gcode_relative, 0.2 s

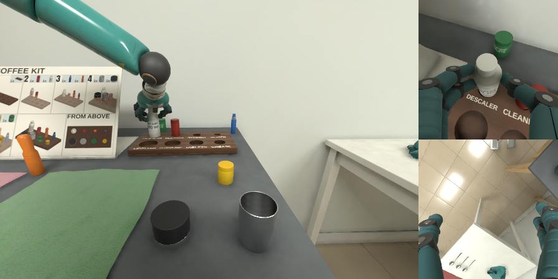R 394 -195 1211, 0 0 -100, 0 100 0, 126, tips 0 -75 146, 12 74 147, -12 74 147. L 433 622 953, 27 73 -62, 93 -37 -4, 33, tips 0 25 145, 12 -27 147, -12 -24 147. Base. Head 46 21. Camera 173 67 1081, 65 67 -35, 72 -70 0

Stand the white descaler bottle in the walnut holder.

T2 G91 G1 X0.0 Y0.0 Z-1.2 A0.0 B0.0 C0.0 S18.1
